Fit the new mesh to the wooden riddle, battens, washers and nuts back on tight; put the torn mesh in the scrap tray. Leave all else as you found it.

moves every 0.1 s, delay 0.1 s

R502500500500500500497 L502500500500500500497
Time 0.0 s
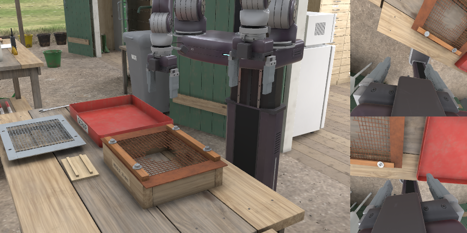C520 R490587551500600501428500570094e500464575 L550565489501600501428500570094e569451526

R503501500500502500500 L499502500500504500500
R505501499500505500491 L493505498500509500491
R508503497500511500500 L484510496500519500500
R511505494500517500487 L474515494500530500488
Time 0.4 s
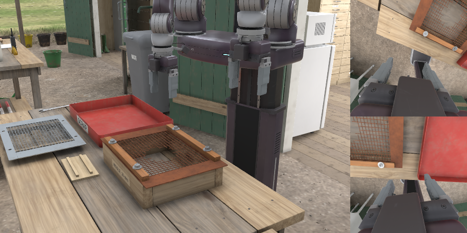C520 R491587550501600501432500573082e500464575 L548566488501600501435500576082e568452525

R514507492500523500500 L465520492500541501500
R517508491500527500488 L458524490499549501487
R519508491500529500500 L454526489499553501500
R519508491499530500488 L453526489499555501488
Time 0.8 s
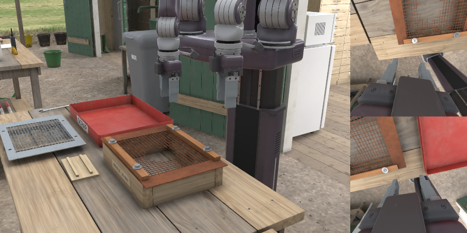C520 R498591546500600501466499594057e504467571 L529577483501600500501500600057e554462517

R518508491499529500500 L454525489500554501500
R519508491499529500488 L453525490499554501488
R519508491500530500500 L453525489499554501500
R519508491500530500488 L453526489499554501488
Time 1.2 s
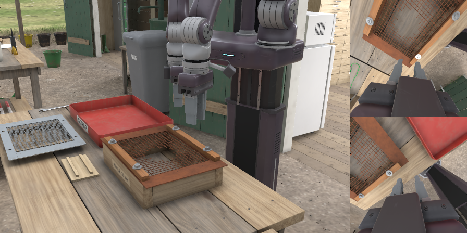C520 R504594543500600500502500600033e508470568 L512586480501600500564499577033e544472513

R517508491500528500500 L456524490500551501500
R516507492499525500500 L462521491500545501500
R513505495499519500500 L471516493499535502500
R509503497500513500500 L481511496499524502500
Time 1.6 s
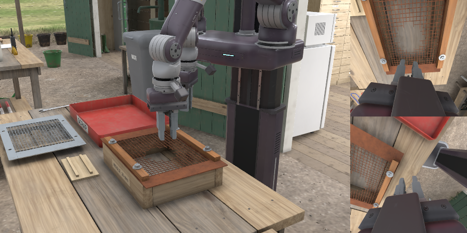C520 R511597539499600500542500591021e514474564 L493596475501600500599499513021e531490509

R506502498500507500500 L490505498499513501500
hold
hold
hold
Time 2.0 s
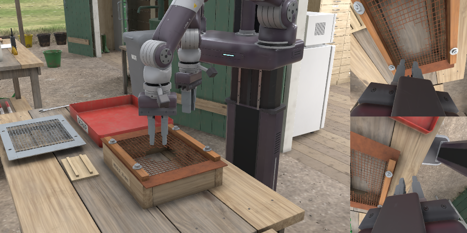C520 R512598539500600500548500588021e514474564 L490598474500600500600500501021e529492509

hold
hold
R502500501500500500500 L503500500
R503500501 L504500501
hold
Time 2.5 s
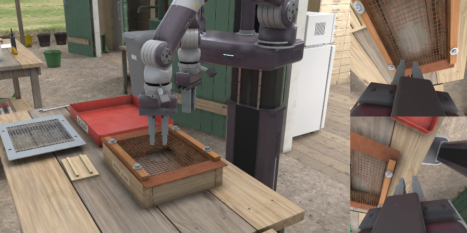C520 R512598539500600500548500588021e514474564 L490598474500600500600500502021e530492509

hold
L502499500
hold
B505500499
B516501497
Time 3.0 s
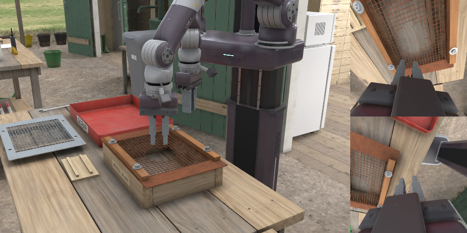C520 R512598539500600500548500588021e514474564 L490598474500600500600500502021e530492509

B530502495
B537502494
L499503497 B536502494
R501500499 B524501496
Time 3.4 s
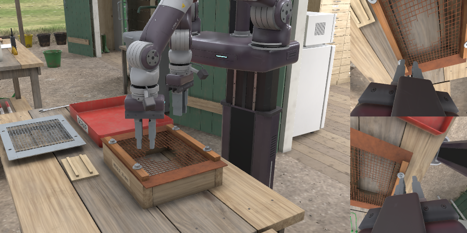C520 R503598530500600500549500587021e507475556 L480598466500600500600500500021e522492501

hold
hold
hold
hold
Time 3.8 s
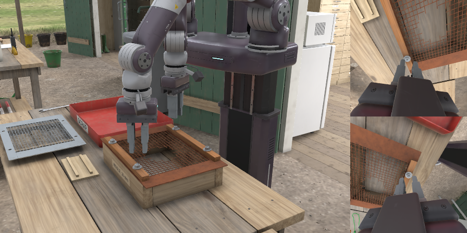C520 R501598527499600500550500587021e503474552 L478597463499600500600501500021e517491497

hold
hold
hold
hold
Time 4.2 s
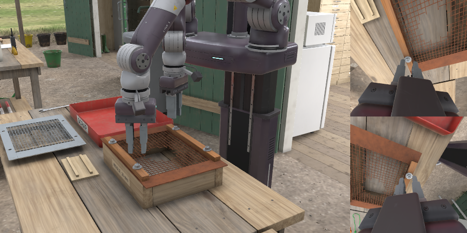C520 R500598527500600500550500587021e502474552 L477598463500600500600500500021e517493498

hold
hold
R500504500 L500503500
R500510500 L499507499
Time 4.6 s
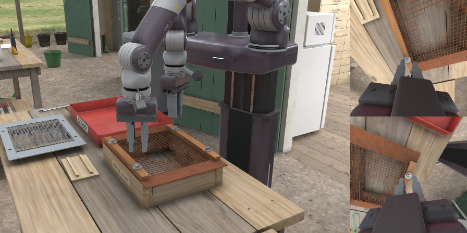C520 R501598527500600500550500587021e502474552 L478598463500600500600500500021e517492498

R502516500 L499513498
R502520499 L499518497500501500500
R502518500500501500500 L500519498
R501513500 L500516500
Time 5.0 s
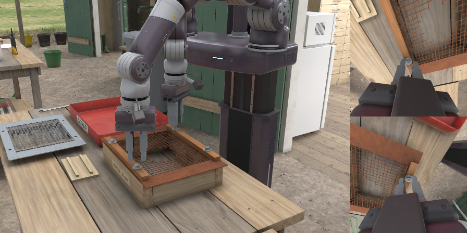C520 R501605526500600500550500587021e502480549 L477604461500600500600500499021e516497496

R501507501 L500510502
R500504502 L500504502
hold
hold
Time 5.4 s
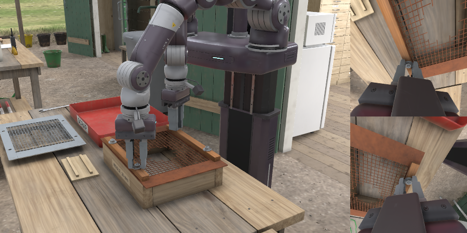C520 R501608526500600500550500586021e503483547 L477608461500600500600500499021e515502495

hold
R500500502499500500479 L500500502500500500479
hold
R500500501500500500500
hold
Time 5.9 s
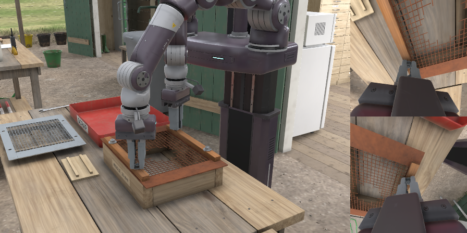C520 R501608526500600500550500586012e502483547 L477608461500600500600500499012e515502495

hold
hold
R500500501500477500500 L501499502500476500500
R500500501500454500500 L501499502500452500500
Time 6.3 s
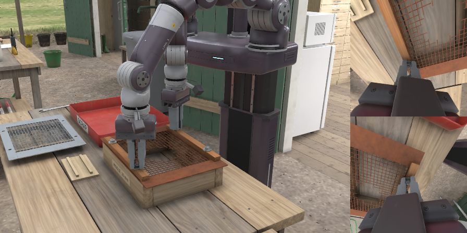C520 R501608526500600500548500588012e503483547 L477608461500600500600500502012e515502495

R500500501500443501500 L501499502500440501500
R500500502500443501500 L501499502500440501500
R500500502500443500500 L501499502501440500500
R500500502500443500500 L501499502501441500500
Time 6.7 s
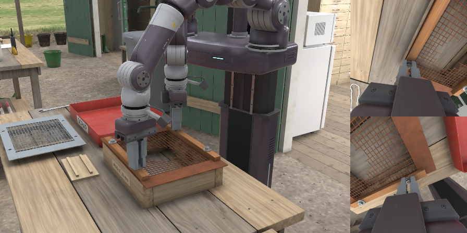C520 R501608526500600500470500595012e503483547 L477608461500600499565501576012e515501495

R500500502500443501500 L501499502501441501500
R500500502500444501500 L501499502501441501500
R500500502500444501500 L501499502501440500500
R500500502500443501500 L501499502501440500500
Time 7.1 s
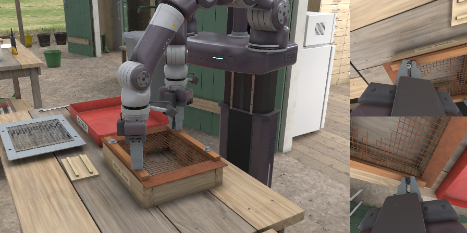C520 R501608526500600500406500534012e503483547 L477608461500600500474500596012e515502495

R500500502500443501500 L501499502501440500500
R500501502500443501500 L501499502501440500500
R500501502500443501500 L501499502500440501500
R500501502500443501500 L501499502500440501500
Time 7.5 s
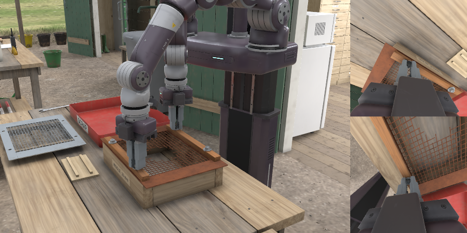C520 R501608526500600500412500453012e503483547 L477608461500600500409500542012e515502495

R500501502500443501500 L501499502501441501500
R500501502500444501500 L501499502501441501500
R500501502500443501500 L501499502501440500500
R500501502500444501500 L501499502501440500500
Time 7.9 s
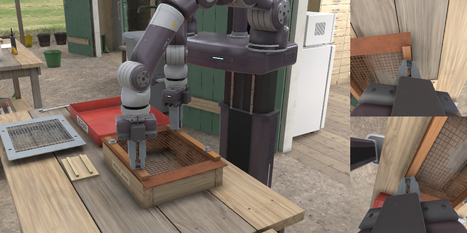C520 R501608526500600500464500407012e502483547 L477608461500600500405500468012e515502495

R500501502500443501500 L500499502500440501500
R500501502500443501500 L500499502500441501500
R500501501500442501500 L500499502500440501500
R500501501500443501500 L500499502501440501500
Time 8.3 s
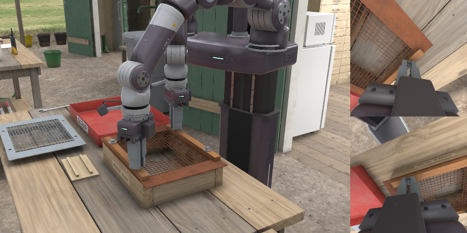C520 R501608526500600500545500411012e503483546 L477608461500600500463500407012e515502495

R500501501500443500500 L500499502501440501500
R500501501500447500500 L500499502500444500500
R500501501500465500500 L500499502500463500500
hold
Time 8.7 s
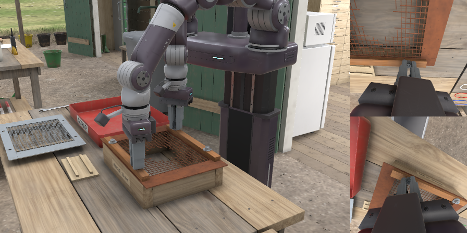C520 R501608526500600500595500467012e502483546 L477608461500600500542500409012e515502496

L500499502500498500500
hold
hold
R500500502500500500500
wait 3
R500500502500500500510 L500499502500500500510
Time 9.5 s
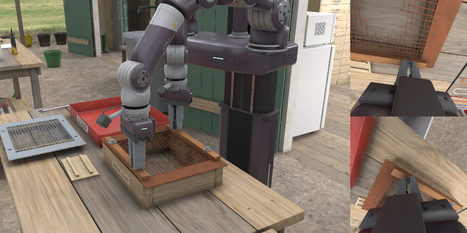C520 R501608526500600500596500472012e502483546 L477608461500600500547500412012e515502496

R500500502500500500509 L500499502500500500509
hold
R500499501
R500499501500502500500 L501499501500502500500
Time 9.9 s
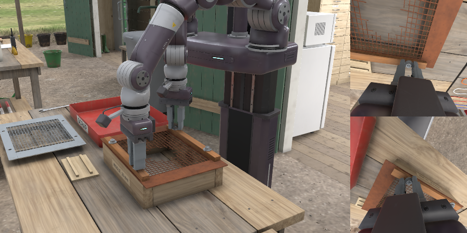C520 R501608526500600501596500472021e502483546 L477608461500600500547500412021e515502496

R500499501499520500500 L501499501500520500500
R500500501499543500500 L501498502499542500500
R500500501500556500500 L500498502499555500500
R500500502500560500500 L500498502499560499500
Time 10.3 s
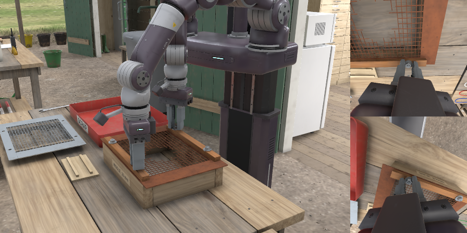C520 R501608526500600500584500446021e502483546 L477608461500600500520500402021e515502496

R500499502500560500500 L500500502500561499500
R500499501499560499500 L501500502500560499500
R500500501499561499500 L501499502499560500500
R500500502500560500500 L500499501499560500500
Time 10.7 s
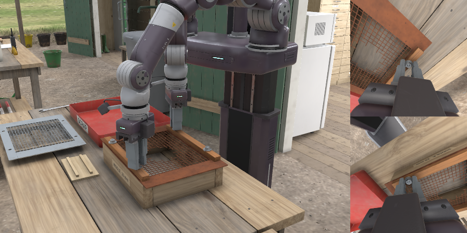C520 R501608526500600500501500400021e502483547 L477608461500600500429500429021e515501496

R500500502500560500500 L500499502500560499500
R500499501500560499500 L501499502500560499500
R500500502500560499500 L501499502499560500500
R500500502500560500500 L500499502499560500500
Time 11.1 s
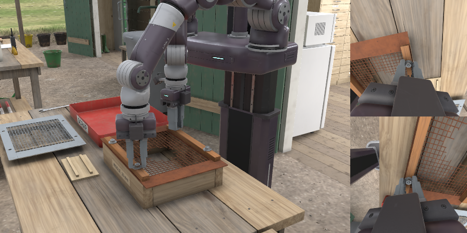C520 R501608526500600500432500427021e502483547 L477607461500600500400500498021e515502496

R500500502500561500500 L500500502499561499500
R500499502500560499500 L500500501500559499500
R500500502499560499500 L501499501500560499500
R500500501499559500500 L501499502499560500500
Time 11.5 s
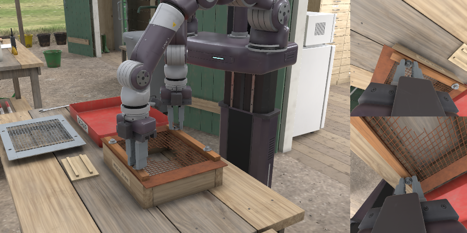C520 R501608526500600500400500506021e502483547 L477608461500600500434500575021e515502496

R501500501500560500500 L500499502499561500500
R501499502500561499500 L500499502499560500500
R500499502499561499500 L500499502499560499500
R499499502499561499500 L501499502499561499500
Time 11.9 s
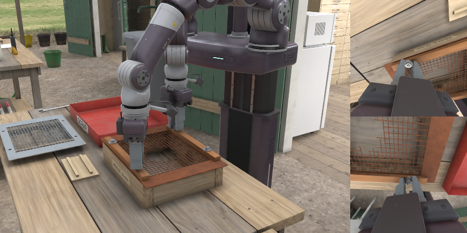C520 R501608526500600500439500580021e503483547 L477608461500600500515500599021e515502496

R500500501500560499500 L500499502499561499500
R500500501500559500500 L500499501499559500500
R500500501500560500500 L500499501500560500500
R500499502500558500479 L501499501500558500479
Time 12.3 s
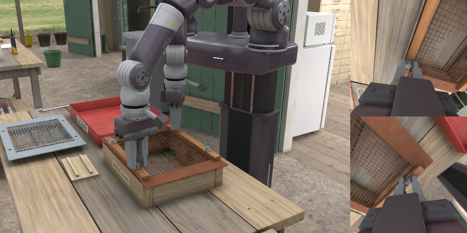C520 R501608526500600500523500597021e502483547 L477608461500600500586500552021e515502496

R500499502499540500500 L501499502499540500500
R500500501499517500500 L500499502499517500500
hold
R500500501500499500500 L501499502500499500500
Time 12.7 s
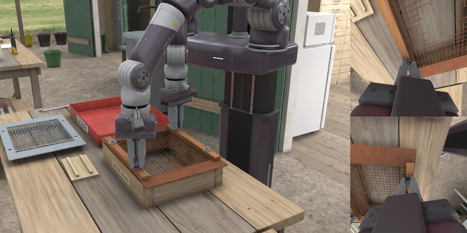C520 R501608526500600500572500569012e503483547 L477608461500600500600500496012e516502496

R500499501500480500500 L501499502500480500500
R500499501500457500500 L501499502500457500500
R500499501500443500500 L501499502501444500500
R500499501500440500500 L500499502501441501500
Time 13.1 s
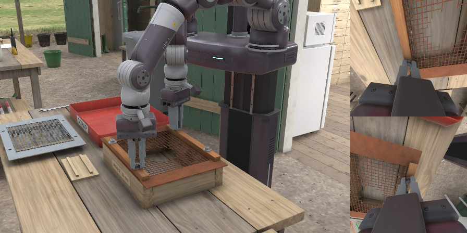C520 R501608526500600500549500587012e502483547 L477607461500600499597500526012e516502496

R500499501500440501500 L500499502501439501500
R500499502500441501500 L500499502500440500500
R500499502500439500500 L500499502500440500500
R500499502500439500500 L500499502501440501500
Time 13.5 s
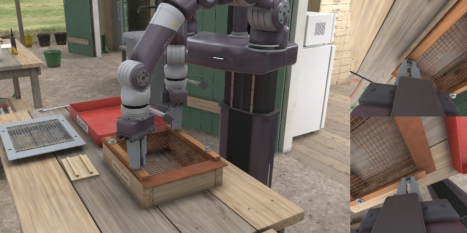C520 R501608526500600500456500590012e502483547 L477607461500600500534500594012e515502496

R500499502500439501500 L500499502501439501500
R500499502500440501500 L500499502500440501500
R500499502500440501500 L500499502500440501500
R500499502500440501500 L500499502501440501500
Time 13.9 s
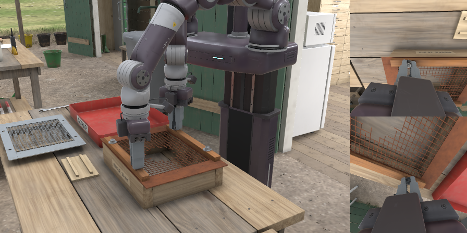C520 R501608526500600500403500523012e502483547 L477607461500600500449500586012e515502496

R500499502500440501500 L500499502501440501500
R500499502500440501500 L500499502501440501500
R500499502500439501500 L500499502500439501500
R500499502500439501500 L500499502500439501500
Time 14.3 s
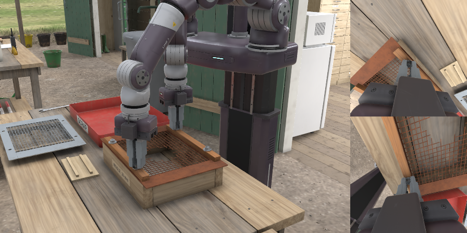C520 R501608526500600500413500450012e502483547 L477607461500600500404500527012e515502496

R500499502500440501500 L501499502501440501500
R500499502500440501500 L501499502501440501500
R499499502500440501500 L501499502500440501500
R499499502500440501500 L501499502500440500500
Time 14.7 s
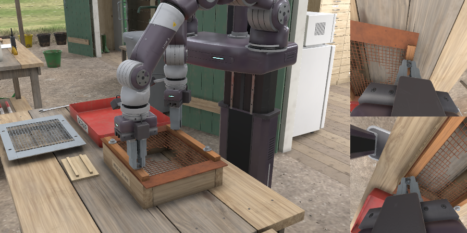C520 R501608526500600500494500400012e502483547 L477607461500600500424500435012e516502496

R499499502500440501500 L501499502500440500500
R499499501500440501500 L501499502500440501500
R499499501500441501500 L501499502500441501500
R500499501499442501500 L501499502501442500500
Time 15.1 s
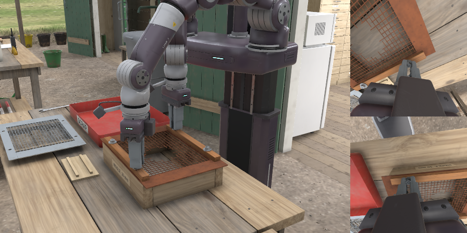C520 R501608526500600501565500424012e502483547 L477607461500600500491500400012e516502496

R500499501499459501500 L501499502501460500500
L501499502500482500500
R500499501500497500500
hold
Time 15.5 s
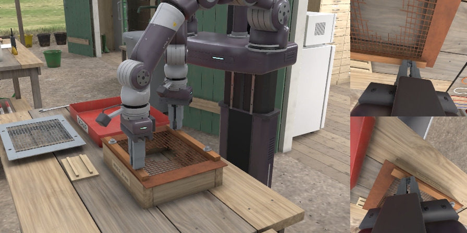C520 R501608526500600500596500472012e503482547 L477607461500600500547500412012e516502496

hold
R500499501500500500510 L501499502500501500510
R500499501500500500509 L501499502500501500509
R500500502500501500500 L500499502500502500500
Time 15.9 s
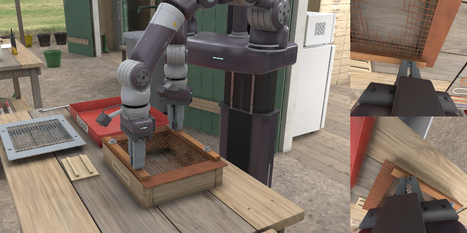C520 R501608526500600500596500472022e503482547 L477607461500600500547500412022e516502496

R500500502499520500500 L500499502499519500500
R500500502499543500500 L500499502499542499500
R500500502500557499500 L500499502499557499500
R500500502500559499500 L500499502500560500500
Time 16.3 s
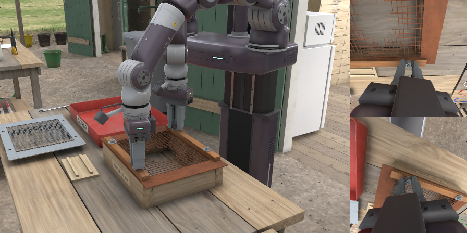C520 R501608526500600500578500437021e502482547 L477607461500600500509500400021e516502496

R500500502500560500500 L500499501500561500500
R500499502500560500500 L501499501499560500500
R500499502500560499500 L501499502499560500500
R500500502500561499500 L500499502499561499500
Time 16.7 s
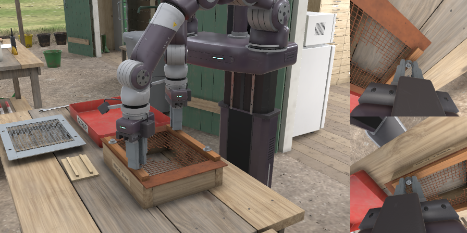C520 R501607526500600500502500400021e502482547 L477607461499600500429500429021e516502496

R500500502500560500500 L500499502499560499500
R500500501500561500500 L500499502499560499500
R500499501500560500500 L501499501500560500500
R500499502500560499500 L501499502500560499500
